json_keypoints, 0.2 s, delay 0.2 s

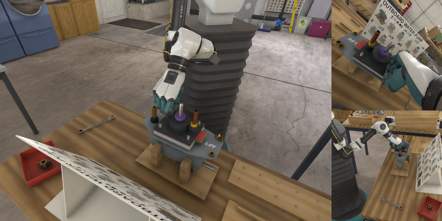R 444 -336 194, 0 0 -100, 75 -66 0, 2, tips 17 34 106, 18 59 108, 7 43 74, -10 41 66, -21 39 59. Base. Camera 891 -458 562, -77 18 -61, 21 98 1
{"arm": {"points": [443.8, -336.4, 314.3, 435.7, -329.2, 194.3, 452.3, -343.7, 194.3], "thumb": [17.2, 34.3, 106.0], "index": [18.2, 59.4, 107.6], "middle": [6.6, 43.2, 73.6], "ring": [-9.9, 40.5, 65.6], "little": [-21.1, 39.0, 58.6]}, "base": [0.0, 0.0, 0.000]}

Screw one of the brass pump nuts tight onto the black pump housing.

{"arm": {"points": [443.0, -334.6, 314.7, 441.6, -324.5, 194.7, 445.0, -344.2, 194.7], "thumb": [18.5, 45.5, 99.8], "index": [20.4, 47.3, 100.6], "middle": [6.6, 43.2, 69.0], "ring": [-9.9, 40.5, 61.0], "little": [-20.3, 40.2, 55.3]}}
